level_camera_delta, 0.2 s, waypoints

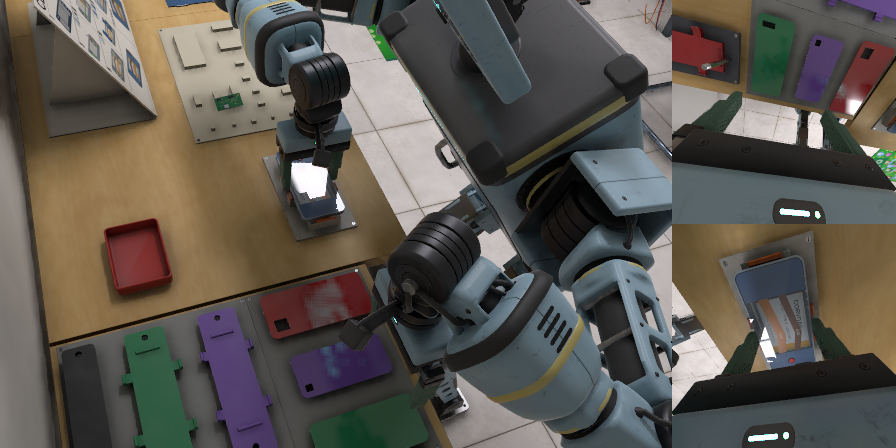R 33 825 744, -1 100 0, -94 -1 -35, 74. L 144 715 360, 0 100 0, -36 0 93, 110. Base. Camera 867, 7 79 61, 100 -9 0

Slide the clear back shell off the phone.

R500499500500496500493 B500500500
